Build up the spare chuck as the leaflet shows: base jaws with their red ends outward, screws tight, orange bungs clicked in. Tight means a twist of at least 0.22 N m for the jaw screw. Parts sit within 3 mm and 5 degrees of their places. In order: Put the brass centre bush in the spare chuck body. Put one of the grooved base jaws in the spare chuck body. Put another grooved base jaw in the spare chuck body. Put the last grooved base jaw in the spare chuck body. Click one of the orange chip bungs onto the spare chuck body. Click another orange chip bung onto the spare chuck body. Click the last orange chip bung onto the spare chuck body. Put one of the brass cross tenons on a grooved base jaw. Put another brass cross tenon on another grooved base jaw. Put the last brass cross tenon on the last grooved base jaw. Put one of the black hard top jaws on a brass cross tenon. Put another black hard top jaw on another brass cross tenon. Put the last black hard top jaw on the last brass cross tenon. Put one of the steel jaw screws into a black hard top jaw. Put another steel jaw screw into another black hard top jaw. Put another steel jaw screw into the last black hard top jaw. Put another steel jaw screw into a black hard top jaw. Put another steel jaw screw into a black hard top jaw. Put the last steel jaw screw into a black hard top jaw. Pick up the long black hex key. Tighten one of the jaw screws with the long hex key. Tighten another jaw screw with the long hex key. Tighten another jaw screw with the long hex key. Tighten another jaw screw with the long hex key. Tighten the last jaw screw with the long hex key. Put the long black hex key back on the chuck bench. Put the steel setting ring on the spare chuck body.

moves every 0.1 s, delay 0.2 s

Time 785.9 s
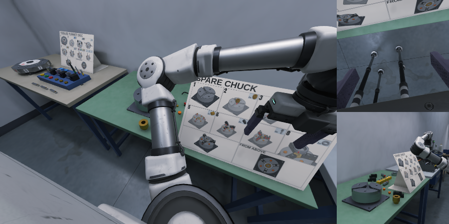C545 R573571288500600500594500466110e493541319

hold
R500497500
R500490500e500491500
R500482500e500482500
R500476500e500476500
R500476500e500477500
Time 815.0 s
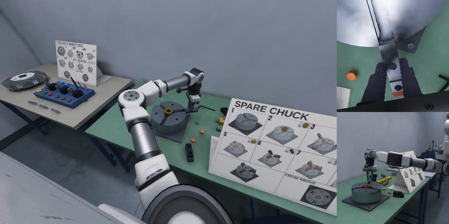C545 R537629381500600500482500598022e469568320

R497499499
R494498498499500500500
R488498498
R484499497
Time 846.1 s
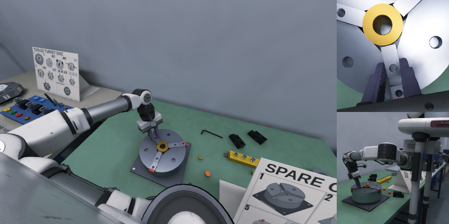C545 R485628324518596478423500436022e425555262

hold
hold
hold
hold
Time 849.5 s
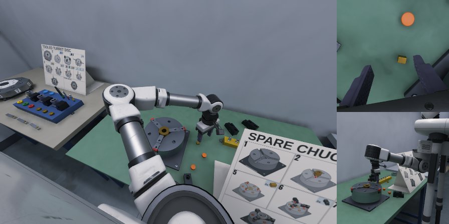C545 R552638332505600492415500448062e462560318

B475492500
B490497500
hold
hold
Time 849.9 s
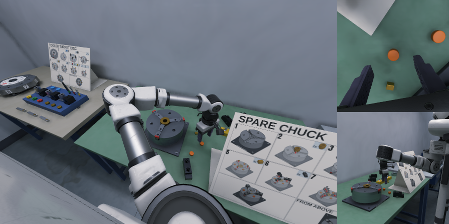C545 R551638332505600493415500448062e462560316

hold
hold
hold
hold
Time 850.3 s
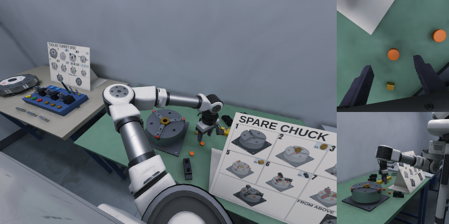C545 R551638332505600492415500448062e462560315

R500508500500500500480
R500516500
R500524499
R500527500
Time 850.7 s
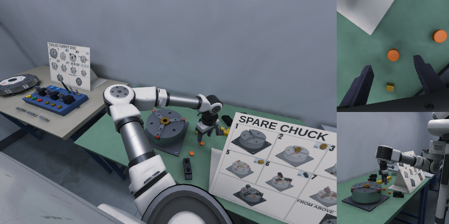C545 R552640332505600492415500448062e462560315

R501525500
R501519500
R500513500
R499509500
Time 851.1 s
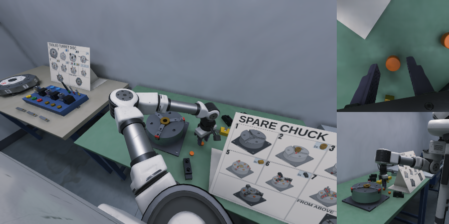C545 R552650331505600492415500448042e463565317

R500505500
hold
R500500500
hold
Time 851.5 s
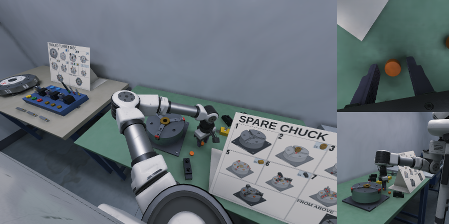C545 R552654331505600492415500448042e464567317

hold
hold
R500500501
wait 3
R500500500500500500460
R500500500500500500460
R500500500500500500460
hold
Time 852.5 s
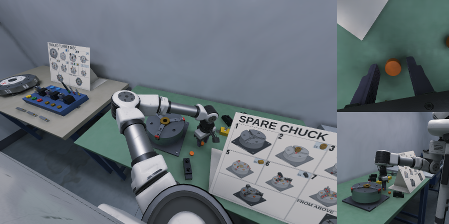C545 R552653332505600492415500448042e464567317

R500500500500500500465
hold
hold
hold
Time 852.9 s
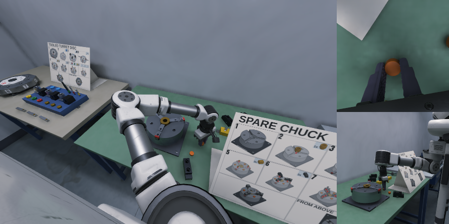C545 R552653332505600492415500448022e464567317

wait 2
R500496500
R500491500
R500481500
R499471500
R494462501500502500500
R487458502500504500500
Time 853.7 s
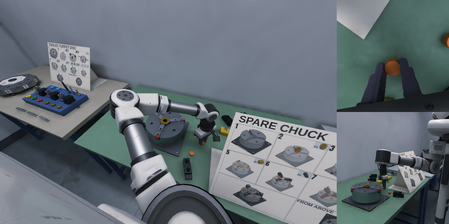C545 R552650332505600492415500448022e463565317

R471461505499509500500
R456465507499515500500e467492473
R447467508500523500500
R444468508500530500500
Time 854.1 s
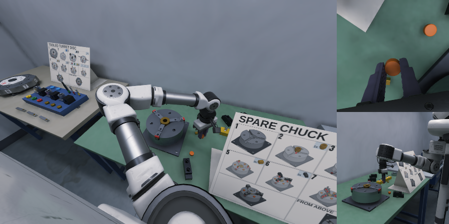C545 R546633333505600492412500453022e458557311

R442473509500536501500
R443481510500537501500
R454492509500529501500
R468499507499519501500
